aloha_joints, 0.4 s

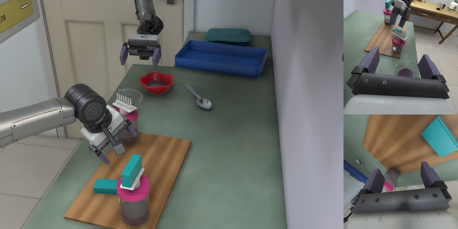R joints 40 59 -61 116 -114 60 88, 454 -240 105, 23 39 -89, -57 -69 -45, 88. L joints 83 50 -117 113 8 24 -125, 431 87 198, 0 -97 -26, -100 0 0, 94. Torso joints 392. Base. Camera 745 -1005 690, -16 84 -53, 98 18 -1
[1.440, 0.881, -2.037, 1.964, 0.148, 0.419, -2.186, 1.00, 0.692, 1.034, -1.057, 2.023, -1.983, 1.041, 1.539, 0.93, 0.392, 0.000, 0.000, 0.000]

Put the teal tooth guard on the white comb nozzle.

[1.443, 0.881, -2.038, 1.966, 0.148, 0.418, -2.184, 1.00, 0.745, 1.010, -1.070, 1.939, -2.014, 1.380, 2.117, 0.93, 0.391, 0.000, 0.000, 0.000]
